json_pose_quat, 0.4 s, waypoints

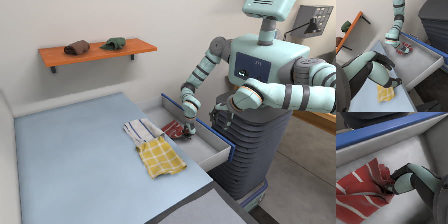R 388 -126 723, 19 -60 -78, -24 74 -63, 0, tips 15 34 103, 18 47 105, 4 44 105. L 446 140 972, 0 0 -100, -1 100 0, 36, tips 13 -15 104, 18 -64 106, 3 -64 105. Base. Camera 975 529 1414, -49 -69 -53, -82 57 3
{"right": {"position": [0.388, -0.126, 0.723], "rotation": [0.050, -0.144, 0.932, -0.328], "gripper": 0.000, "thumb": [0.015, 0.034, 0.103], "index": [0.018, 0.047, 0.105], "middle": [0.004, 0.044, 0.105]}, "left": {"position": [0.446, 0.140, 0.972], "rotation": [0.001, -0.003, 1.000, 0.001], "gripper": 0.036, "thumb": [0.013, -0.015, 0.104], "index": [0.018, -0.064, 0.106], "middle": [0.003, -0.064, 0.105]}, "base": [0.000, 0.000, 0.000]}

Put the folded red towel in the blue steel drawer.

{"right": {"position": [0.407, -0.123, 0.717], "rotation": [0.056, -0.158, 0.928, -0.332], "thumb": [0.015, 0.048, 0.097], "index": [0.017, 0.036, 0.100], "middle": [0.004, 0.040, 0.103]}, "left": {"middle": [0.004, -0.064, 0.105]}}
